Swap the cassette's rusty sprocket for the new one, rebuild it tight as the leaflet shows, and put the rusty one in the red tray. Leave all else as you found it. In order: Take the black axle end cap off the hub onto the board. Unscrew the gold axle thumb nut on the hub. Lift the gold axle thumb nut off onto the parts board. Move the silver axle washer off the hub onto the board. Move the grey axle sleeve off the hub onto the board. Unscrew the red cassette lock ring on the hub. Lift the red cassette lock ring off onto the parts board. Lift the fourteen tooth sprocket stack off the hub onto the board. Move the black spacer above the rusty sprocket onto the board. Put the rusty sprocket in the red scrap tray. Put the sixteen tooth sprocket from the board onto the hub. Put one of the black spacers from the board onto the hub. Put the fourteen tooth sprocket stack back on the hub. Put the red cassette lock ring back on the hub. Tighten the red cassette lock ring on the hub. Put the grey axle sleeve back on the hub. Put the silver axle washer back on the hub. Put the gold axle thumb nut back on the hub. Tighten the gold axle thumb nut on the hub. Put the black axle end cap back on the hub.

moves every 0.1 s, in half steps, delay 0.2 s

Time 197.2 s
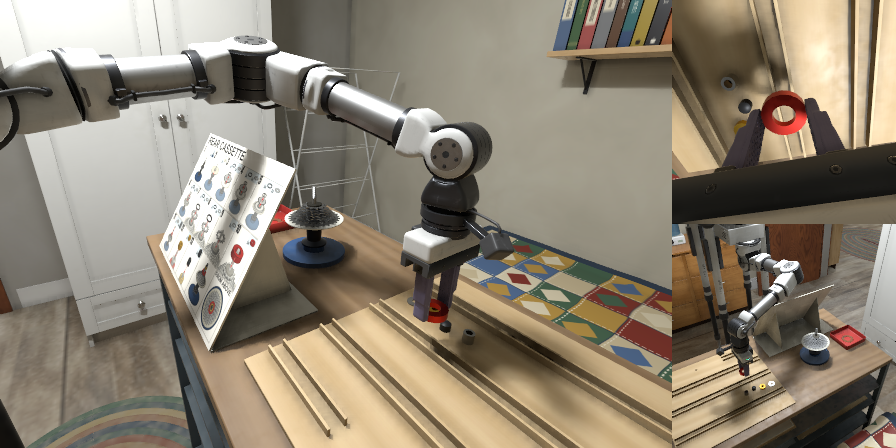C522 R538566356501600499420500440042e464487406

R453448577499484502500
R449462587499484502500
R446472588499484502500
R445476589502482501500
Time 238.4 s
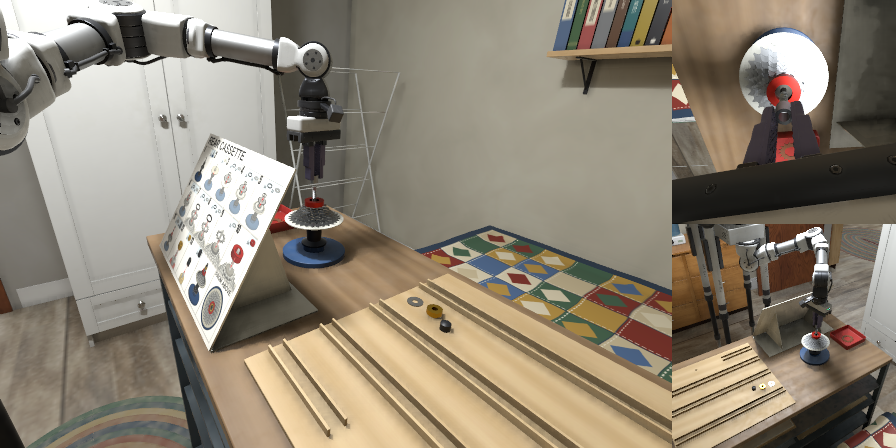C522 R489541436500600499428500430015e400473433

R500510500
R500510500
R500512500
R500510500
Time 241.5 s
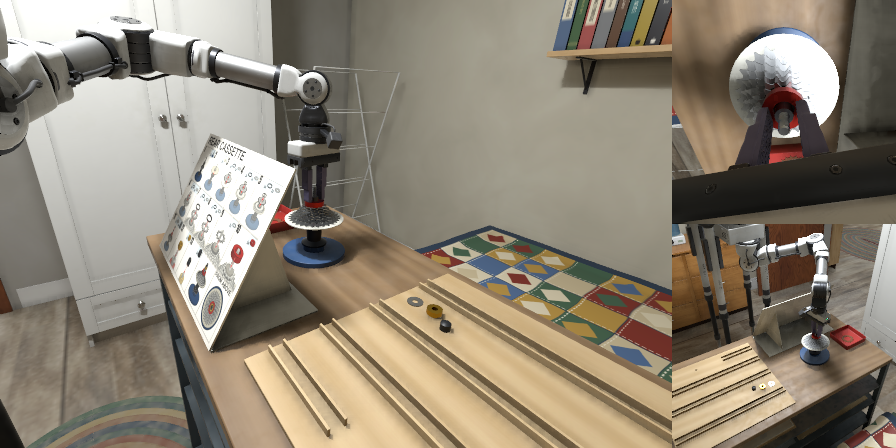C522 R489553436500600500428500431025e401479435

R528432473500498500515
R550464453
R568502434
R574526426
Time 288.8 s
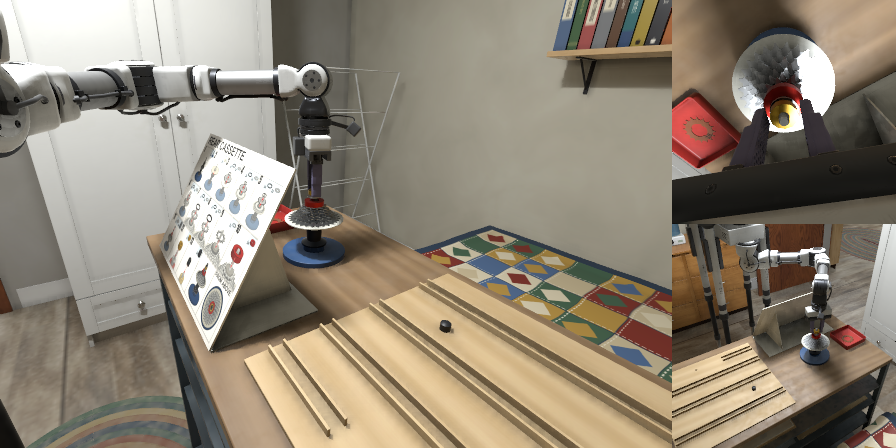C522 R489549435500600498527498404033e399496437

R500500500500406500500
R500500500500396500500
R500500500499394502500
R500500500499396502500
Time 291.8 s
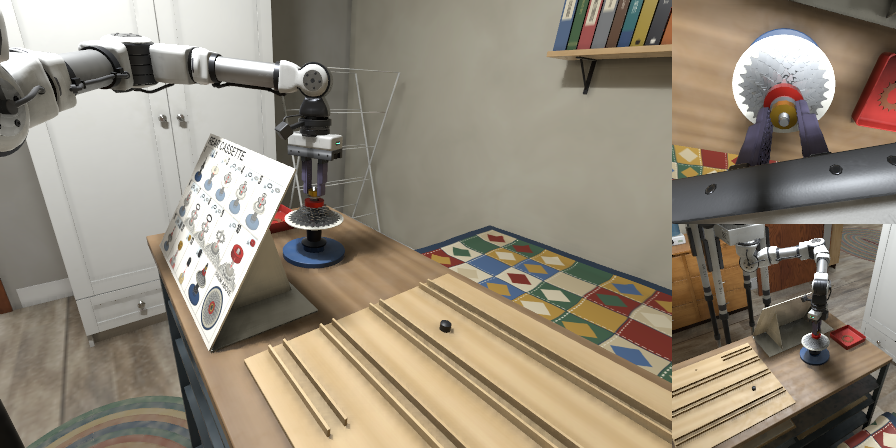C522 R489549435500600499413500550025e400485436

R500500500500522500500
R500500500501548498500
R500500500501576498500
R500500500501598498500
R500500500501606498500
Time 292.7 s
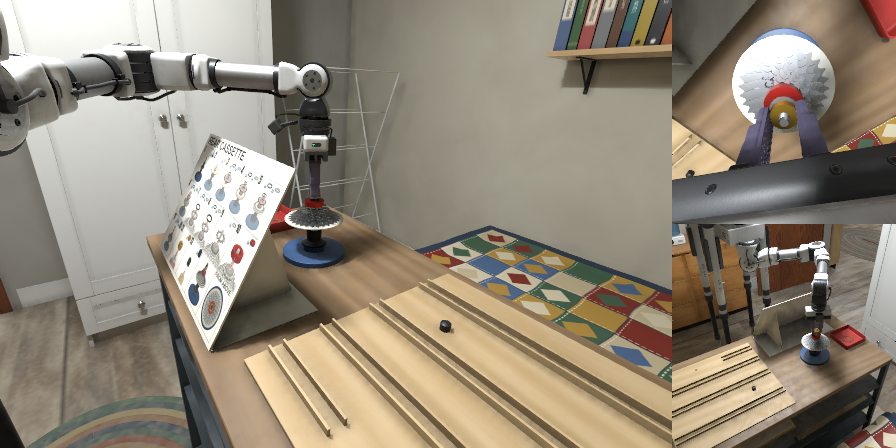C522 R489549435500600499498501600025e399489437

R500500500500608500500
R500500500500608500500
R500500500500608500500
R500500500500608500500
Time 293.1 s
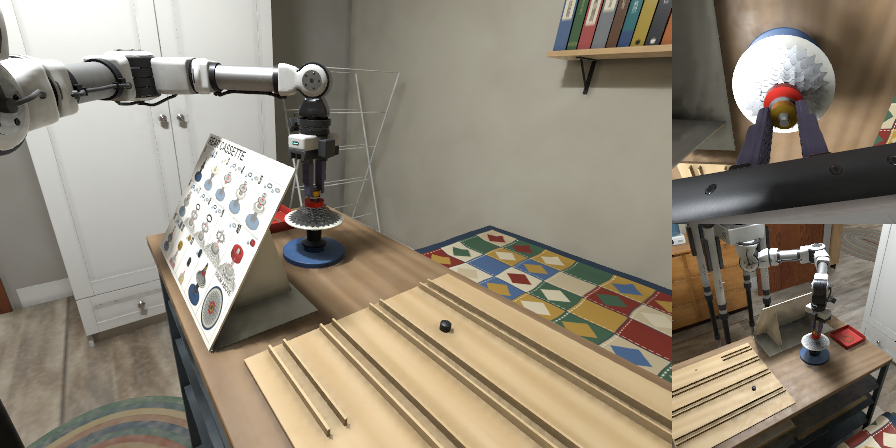C522 R489549435501600499571500571025e399492437

R500500500500608500500
R500500500501608498500e497514501
R500500500501604498500
R500500500498586499500
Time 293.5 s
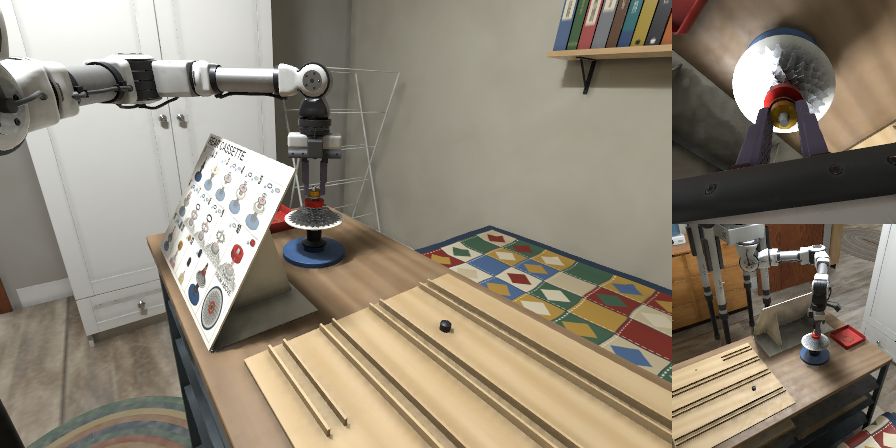C522 R489549435500600499600500498025e399493437

R500500500498564499500
R500500500501546498500
R500500500501534498500
R500500500500530500500
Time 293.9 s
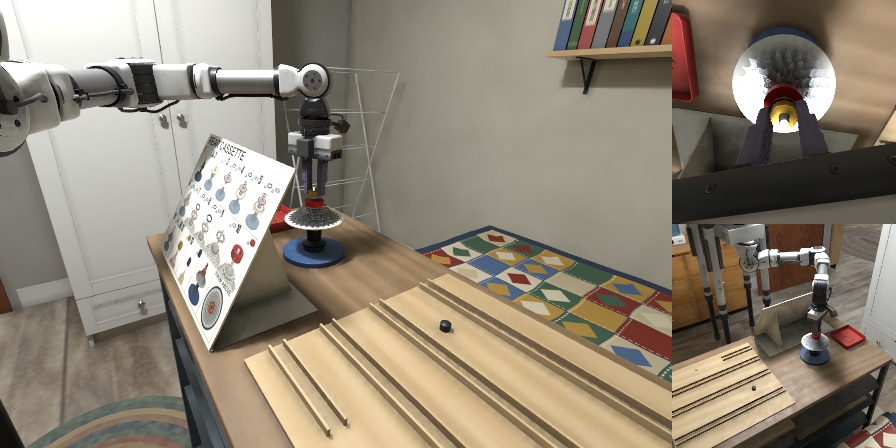C522 R489549435500600499583499444025e399495437

R500500500500530500500
R500500500500528500500
R500500500500526500500
R500500500500518500500
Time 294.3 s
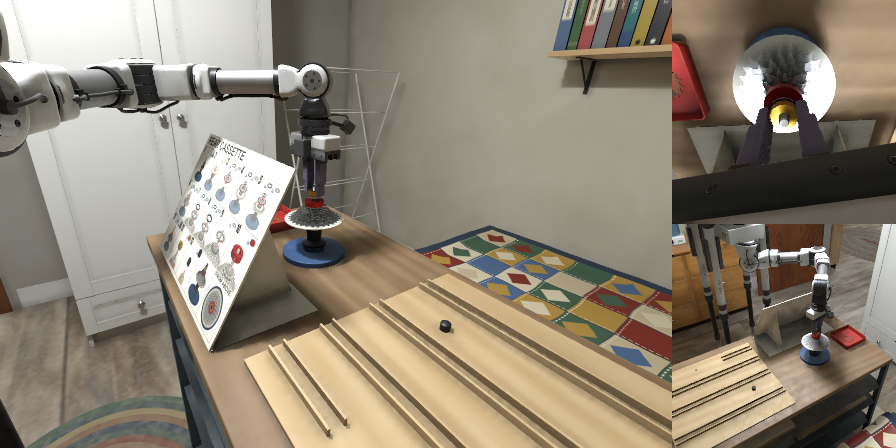C522 R489549435500600499569499428025e399495437

R498500499500510500500
hold
hold
R498500499500504500515
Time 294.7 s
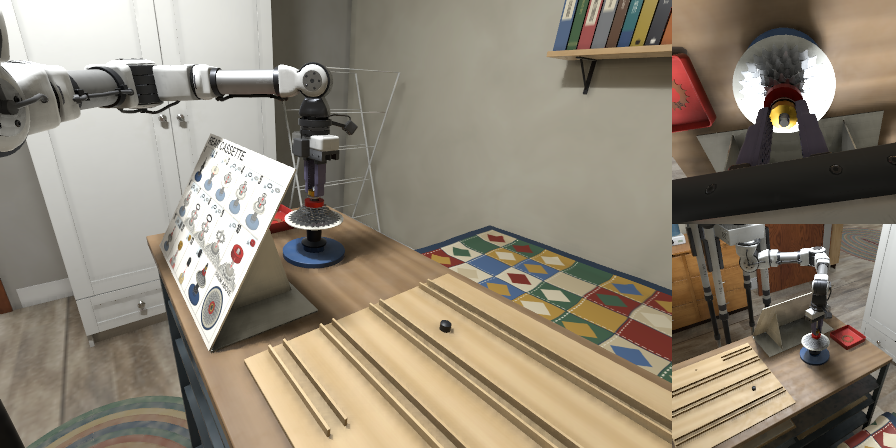C522 R489549435500600499563499422025e399496437

R498500499500504500511
hold
hold
R500500500
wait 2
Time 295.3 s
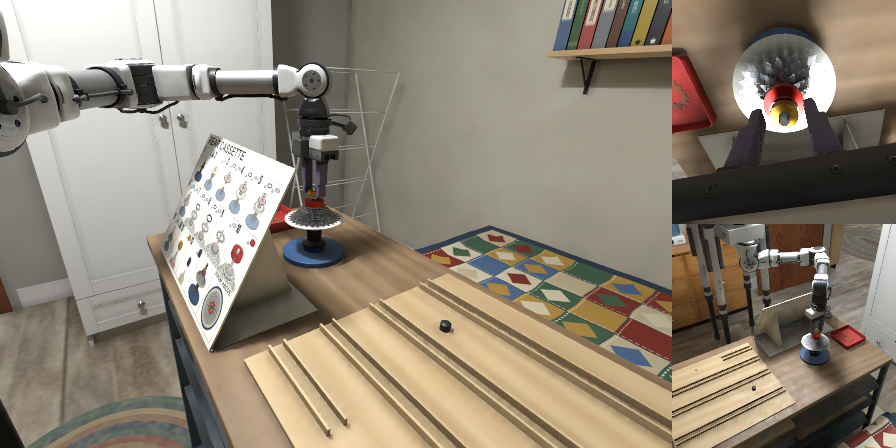C522 R489549435500600499562499421037e399496437

hold
R500472500
R503448497500494500500
R518440480500462500500
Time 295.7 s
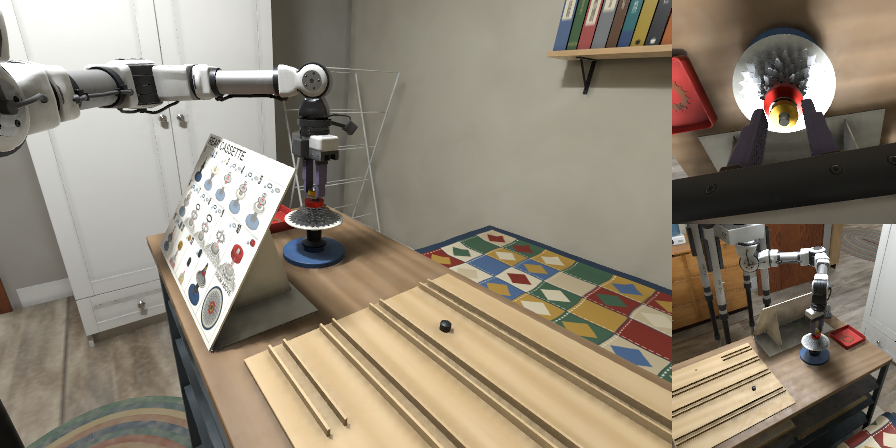C522 R489549435500600499561499421036e399496437

R534452461500428500493
R549474446500410500500
R556496436498406499500
R558510432500404500500
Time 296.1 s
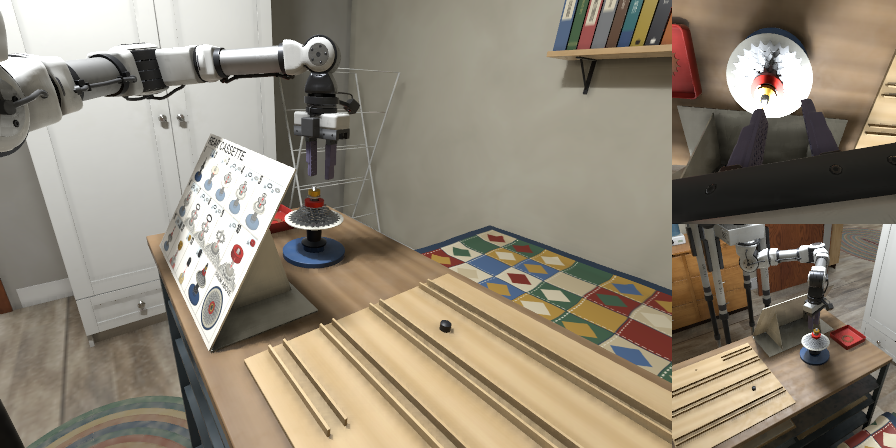C522 R494538429501600499585499448036e403489436

R559518430499404502500
R559520430498404499500
R558520432500404500500
R557518434500404500500
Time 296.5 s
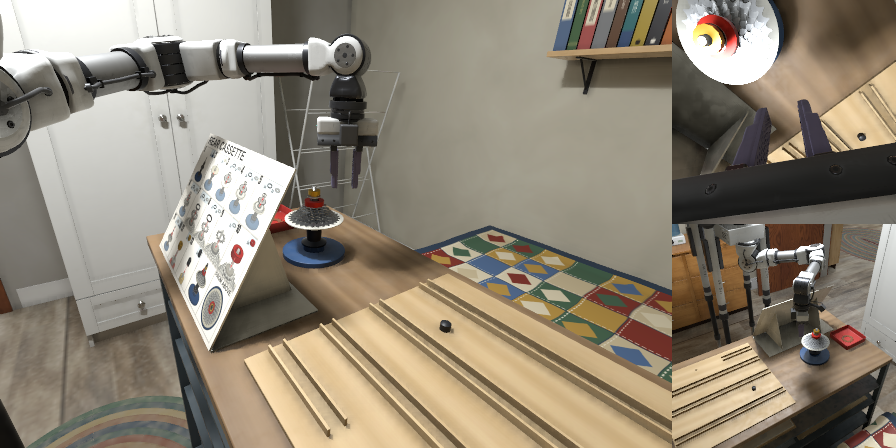C522 R507540415500600499599500516029e417486434

R558518432500406500500
R558520432501406498500
R558520432501404498500
R560518433498404499500
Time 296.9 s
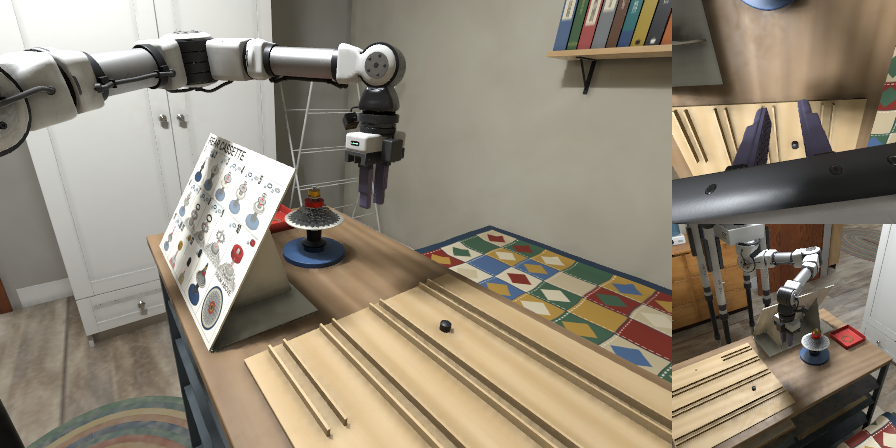C522 R520544400500600499564501577029e432484429

R558518432498404499500
R558522432500404500500e567508456
R557524434500404500500e566512453
R554534437500404500500
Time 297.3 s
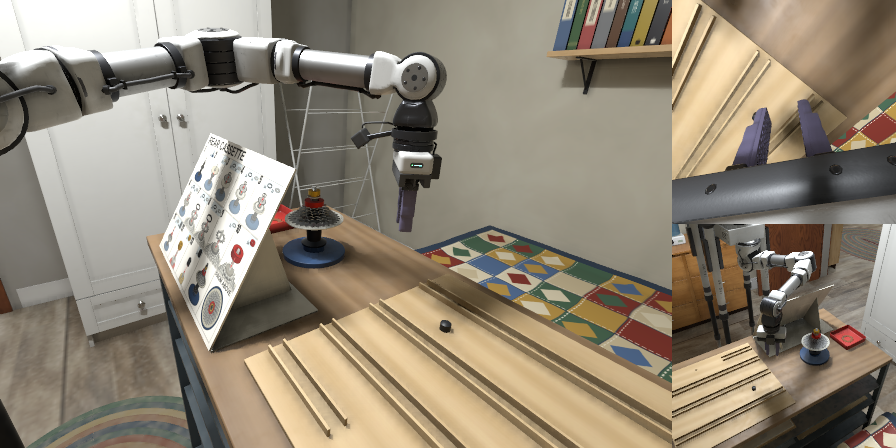C522 R532548385500600499498501600029e447484420

R550544439501406498500
R544560448501406498500
R535570459500406500500
R522576473500408500500
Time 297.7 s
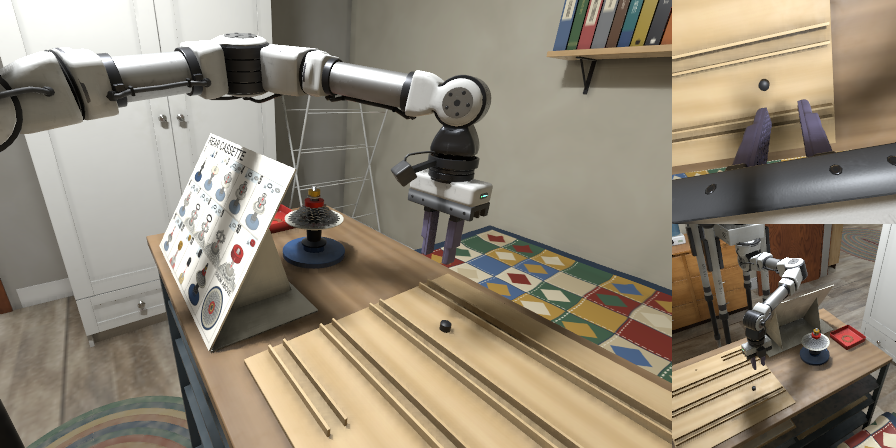C522 R544557372500600499433501574029e461487410

R512574484500420500500
R505560494500452500500
R501544498500482500500
R500522500
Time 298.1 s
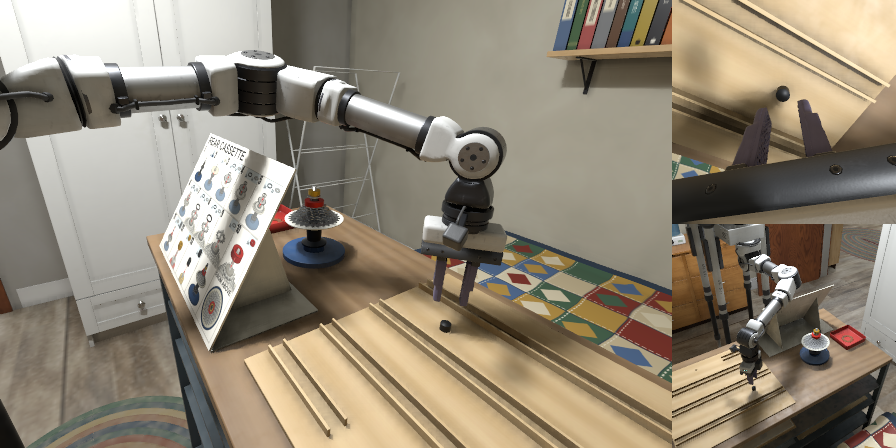C522 R548572367500600499402500522029e468494403

hold
hold
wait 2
R502518501
R499534502501500498500
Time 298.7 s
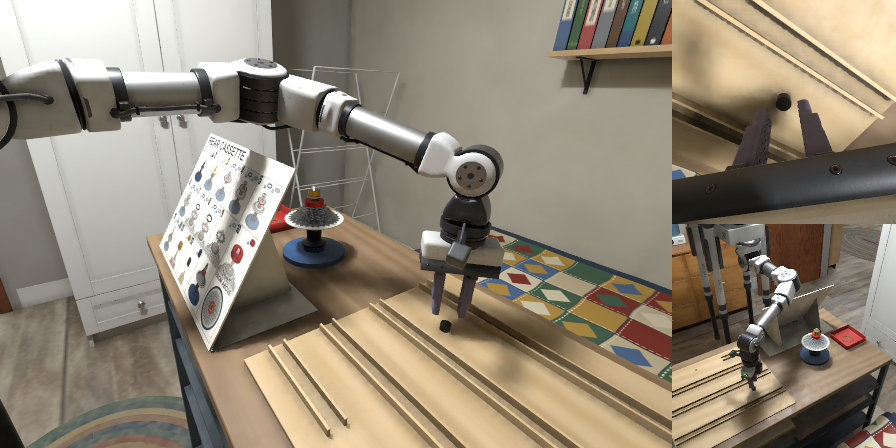C522 R548577366500600499402500518029e468497402

R500538500
R500528500
R500516500
hold
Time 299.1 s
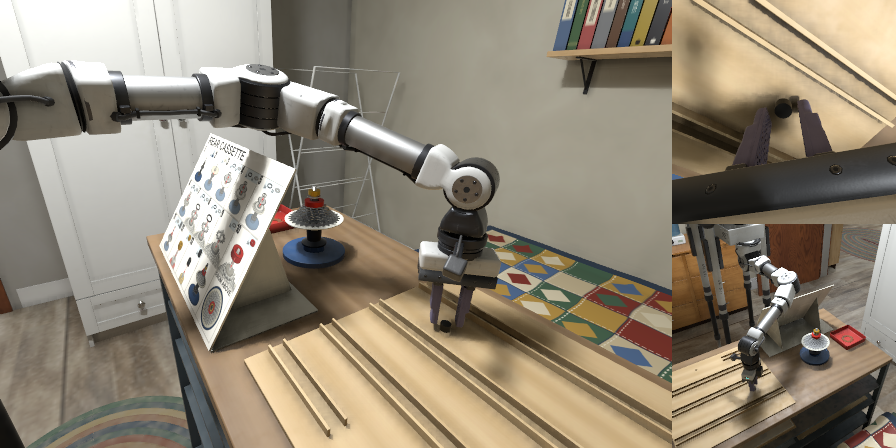C522 R549582367501600499402501518029e469499402

hold
R500500500500500500471
hold
hold
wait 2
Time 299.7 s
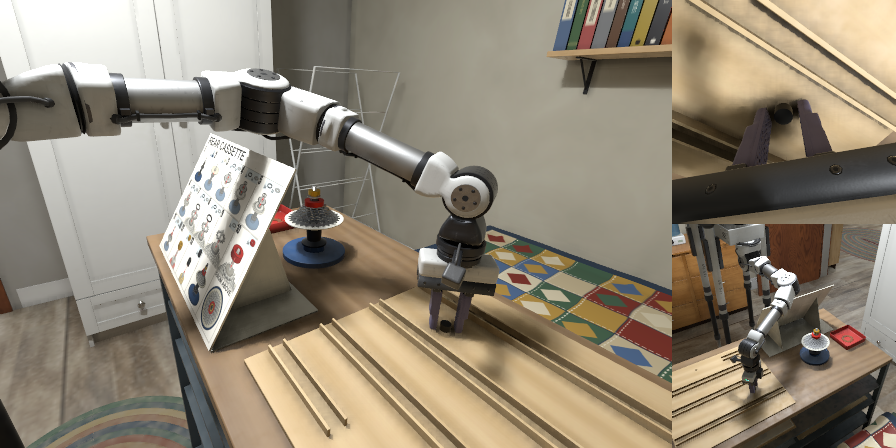C522 R549584367501600499402501518029e469501402

hold
hold
hold
R500474500
R500448500
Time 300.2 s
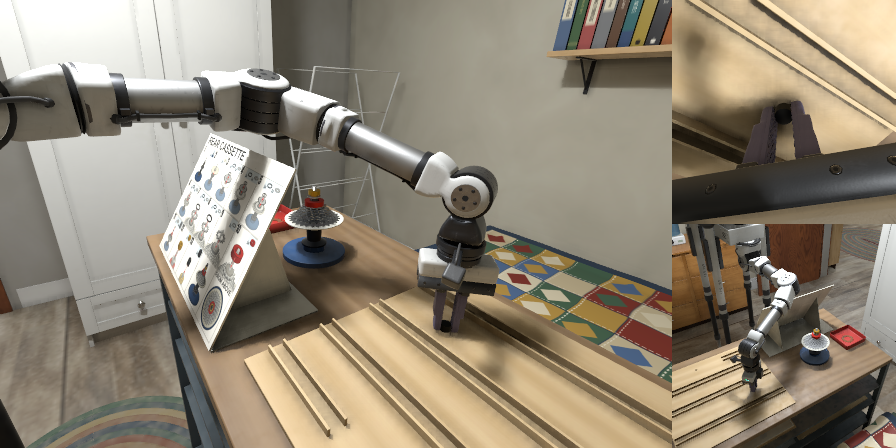C522 R549584367501600499402501518016e469501402

R498420504
R494406508
R484402521
R471410535
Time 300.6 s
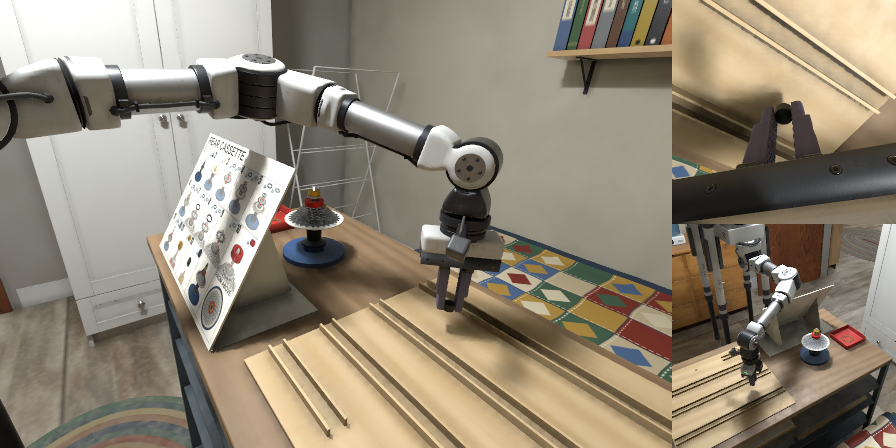C522 R548571367501600499402501518016e468495403

R457424551
R446440563
R439456571
R435468578
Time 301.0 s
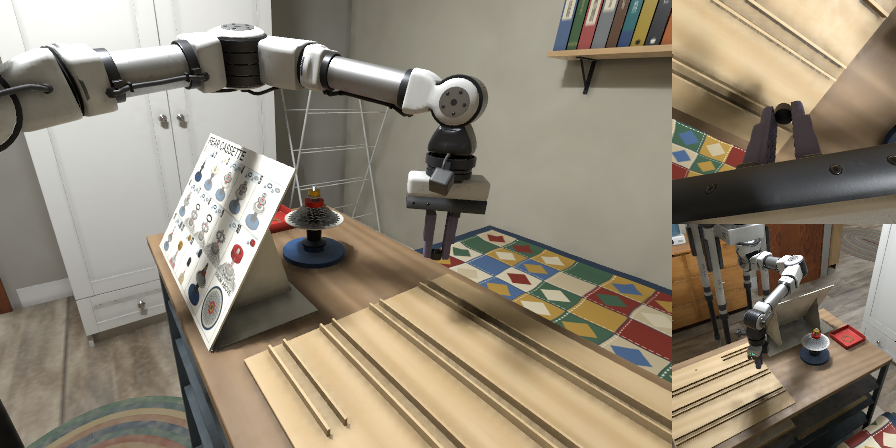C522 R541553376501600500402501518016e460484410

R433474579
R433476579
R433476579
R433476579
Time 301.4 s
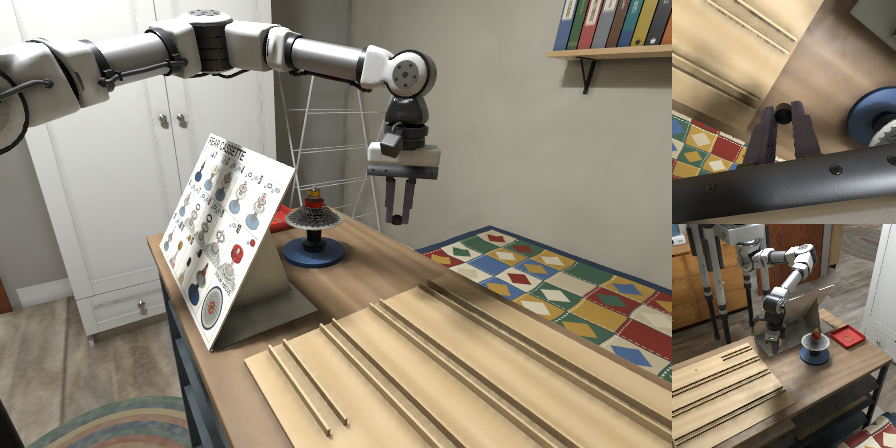C522 R527546392501600499402501518016e444477421

R433476579
R433476577e419496527
R433476579e422496521
R433478579
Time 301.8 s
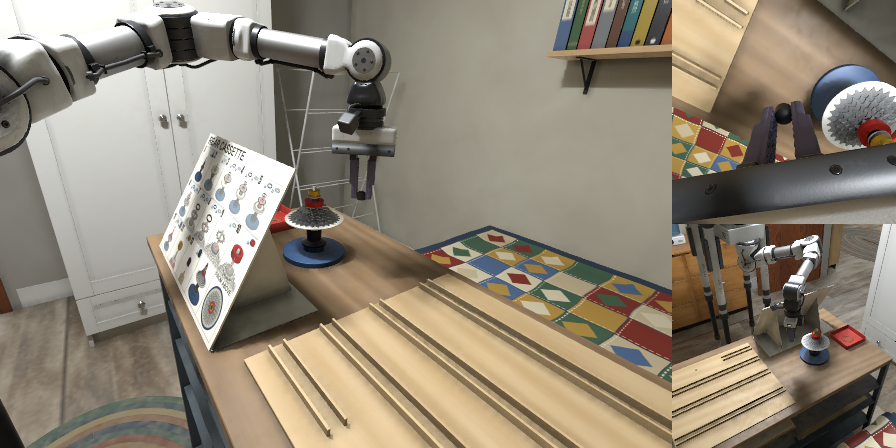C522 R512541409501600500402501518016e426473428

R433480579
R434486575
R443502566
R456518552
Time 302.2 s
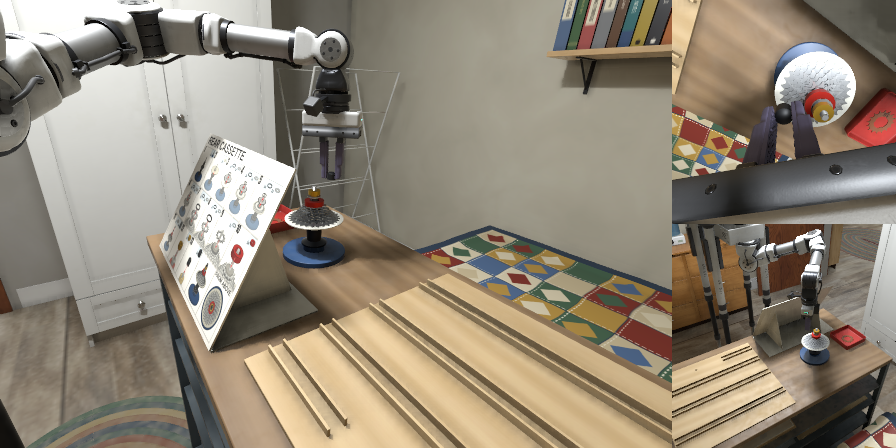C522 R497536426501600500402501518016e409472432

R476530528
R493530510500500500500
R500520500
hold
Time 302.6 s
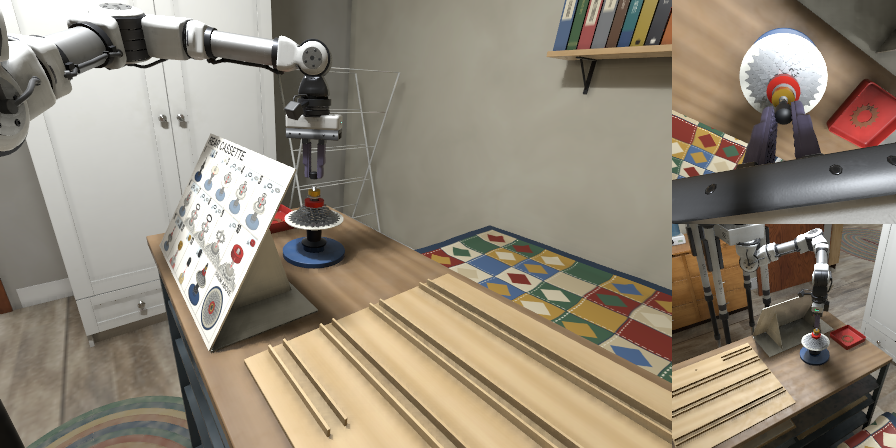C522 R489540435501600499402501518016e399474433

hold
hold
R500502500
R500506500
R500510500
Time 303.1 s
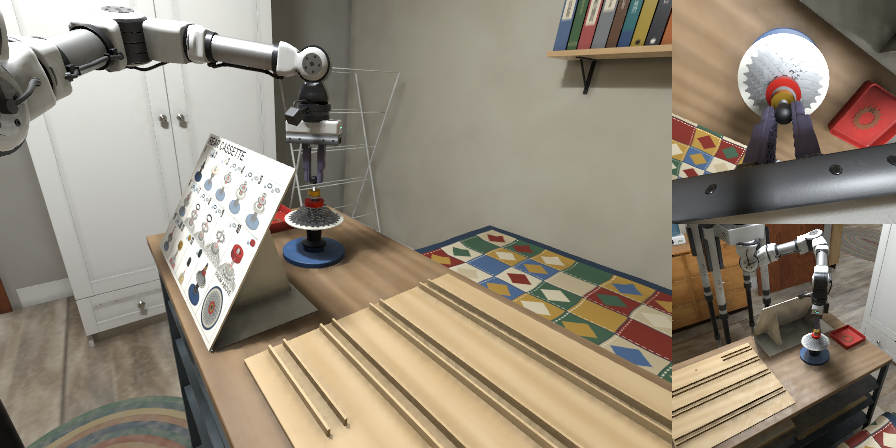C522 R489542435501600499402501518016e399475434

R502512501
R502512501
R500510500
R500510500
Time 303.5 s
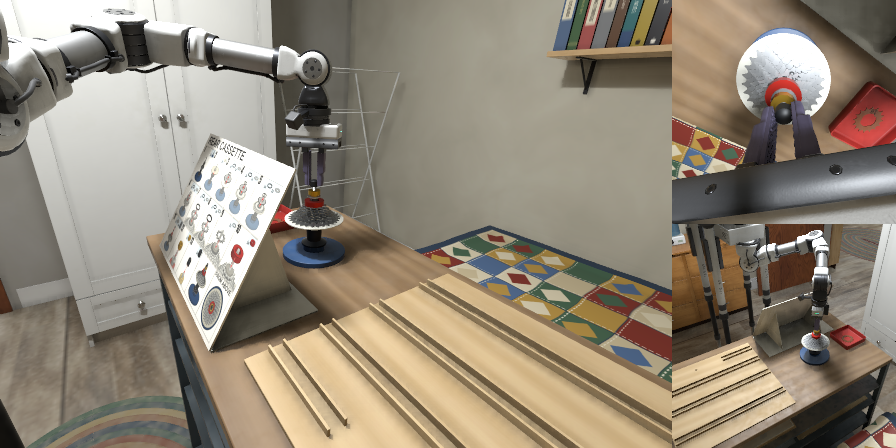C522 R489544436501600499402501518016e399476434

R500510500
R500512500
R500518500
R500518500
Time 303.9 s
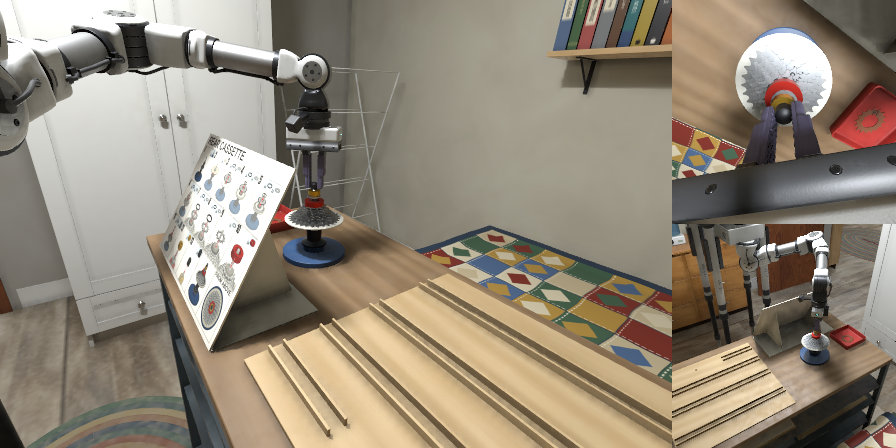C522 R489546436501600500402501518016e400477434

R502502501500500500500
R500502500
hold
hold
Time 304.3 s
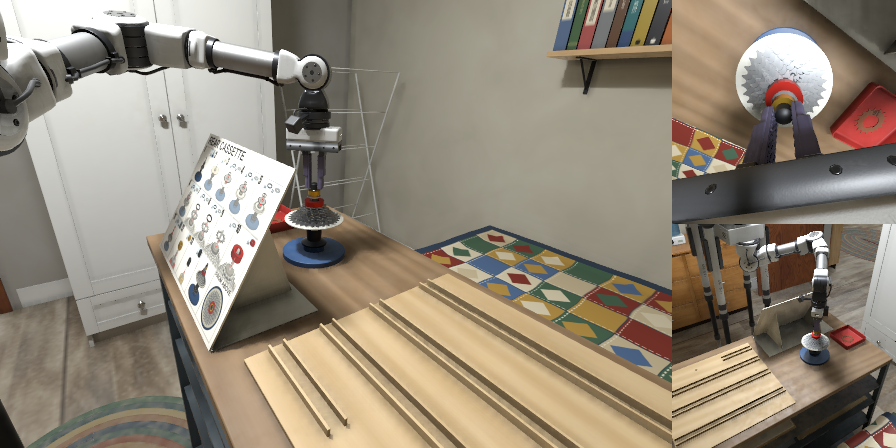C522 R490546435501600500402501519016e400477434

hold
hold
R500500500499500502500
R500496500
hold
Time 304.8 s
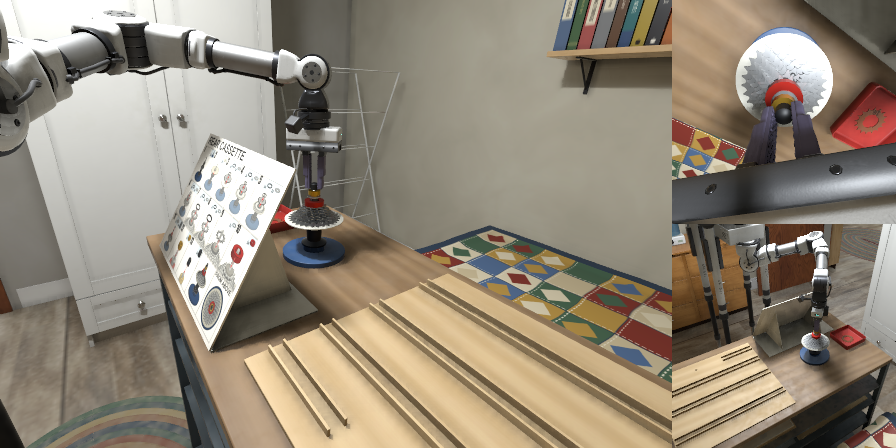C522 R490546435501600500402501518016e399477434

hold
R500500500
hold
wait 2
R500500500500500500515
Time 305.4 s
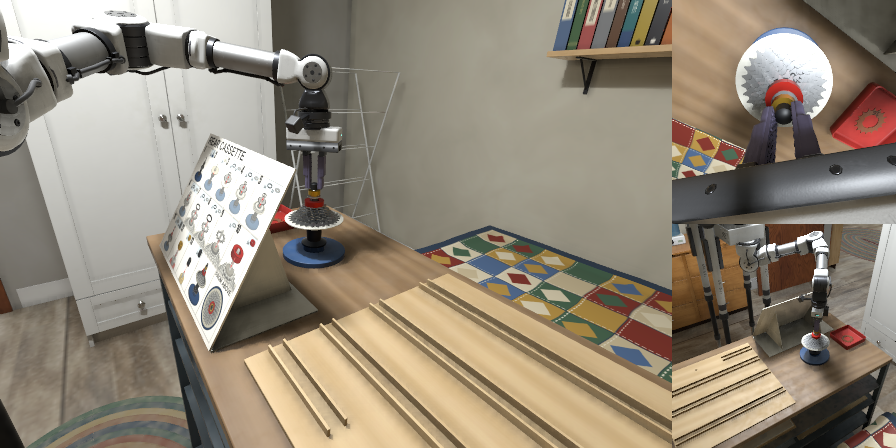C522 R490546435501600499402501518016e400477434

R500500500500500500509
hold
hold
hold
hold
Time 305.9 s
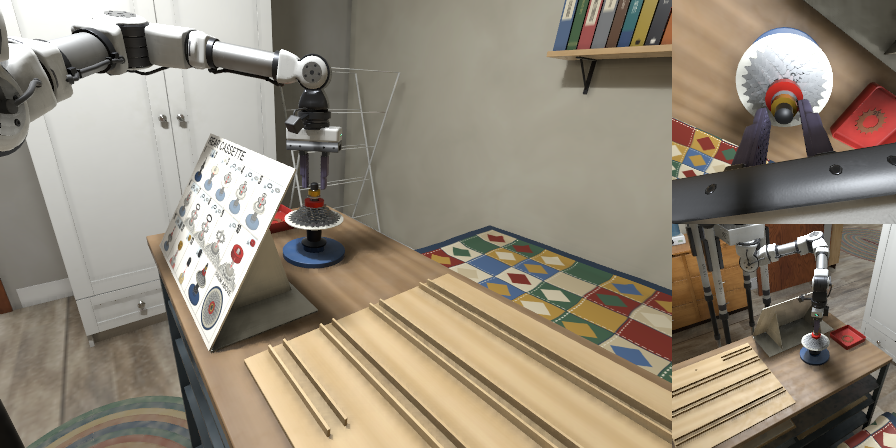C522 R490546435501600499402501518031e400477434

hold
hold
R498474499500500500540
R497446501500500500540
R499428502500500500540
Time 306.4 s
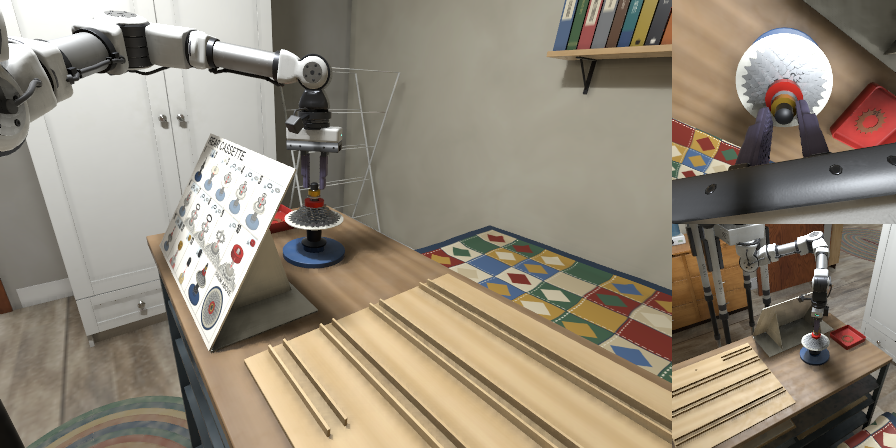C522 R490545435501600499402501518025e400477434

R500422500499500502540e501482494
R500422500500500500540e501496498
R500430500500500500540e503492497
R499444502500500500537
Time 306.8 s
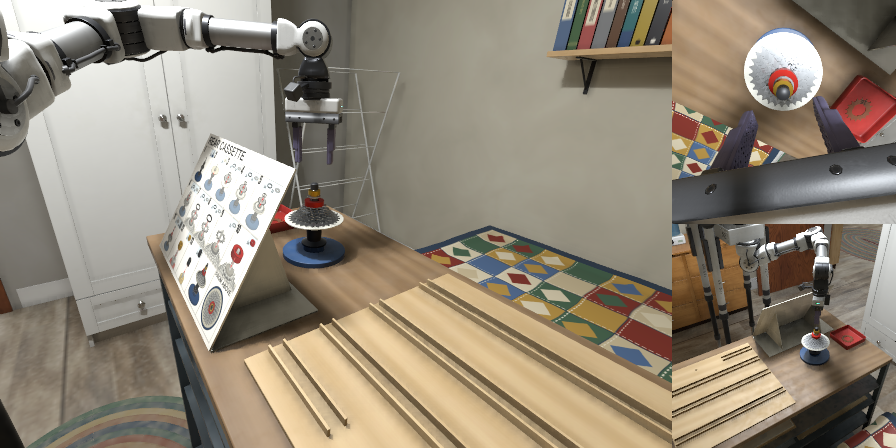C522 R489529435501600499402501519065e399472432

R500460500
R500480500
hold
hold
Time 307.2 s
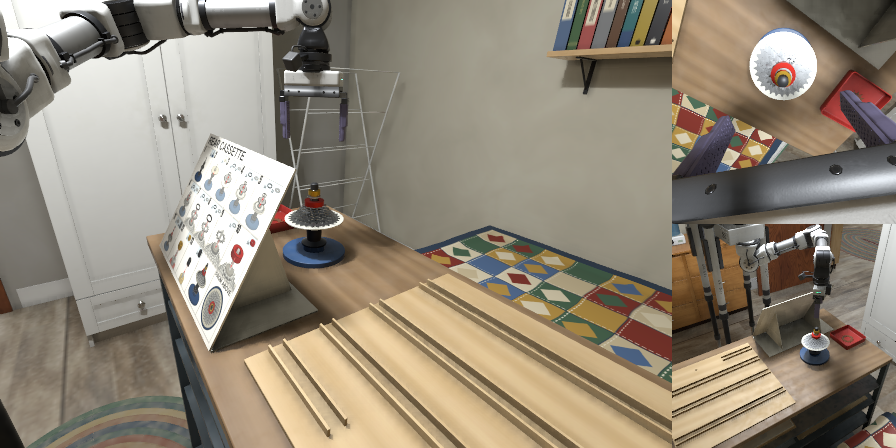C522 R489519435501600499402501519109e399469432

hold
hold
hold
hold
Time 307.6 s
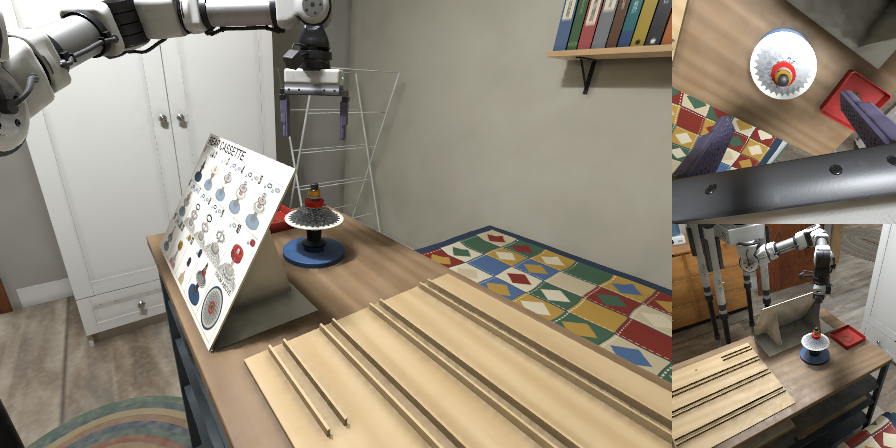C522 R489518435501600499402501519109e399469431

hold
hold
hold
hold
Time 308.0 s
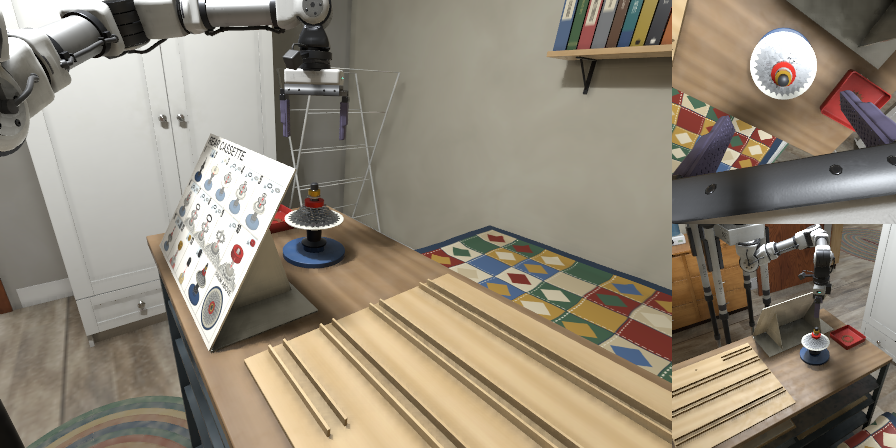C522 R489518435501600499402501519109e399469431

done
